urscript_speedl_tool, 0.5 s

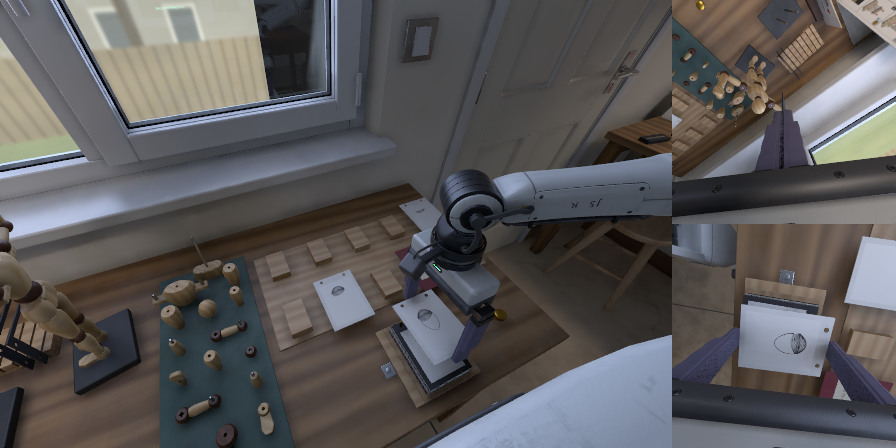R 174 477 236, 5 99 -10, -41 11 91, 123. L -500 99 160, -10 94 32, -99 -14 9, 2. Base. Camera 570, 0 70 71, 100 0 0

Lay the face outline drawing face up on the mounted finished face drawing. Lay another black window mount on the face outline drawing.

speedl(in_tool([0.010, -0.025, 0.020, 0.02, 0.00, 0.00]), a=5) # right
rq_move(17) # right
speedl(in_tool([-0.035, -0.223, -0.035, 0.01, -0.42, 1.10]), a=5) # left
rq_move(255) # left
set_base([0.000, 0.000, 0.000])
